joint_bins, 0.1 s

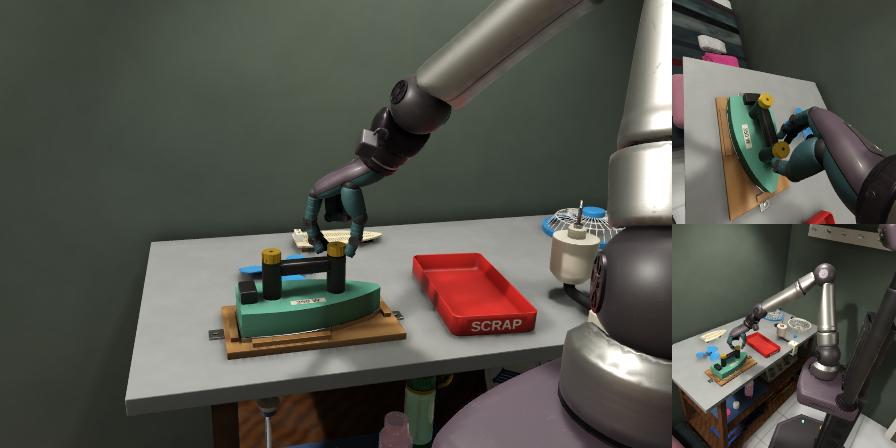R joints 49 26 47 113 8 20 -45, 522 6 127, -2 0 -100, 88 48 -1, 29, tips 15 25 124, 23 69 125, 7 69 125, -10 40 66, -21 39 60. Torso joints 625. Base. Camera -133 435 426, 79 -52 -32, -54 -84 1

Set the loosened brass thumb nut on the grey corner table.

103 121 104 131 122 121 155 77 128 128 128 128 128 128 128 128 128 128 128 128 128 128 128 128 128 128 128
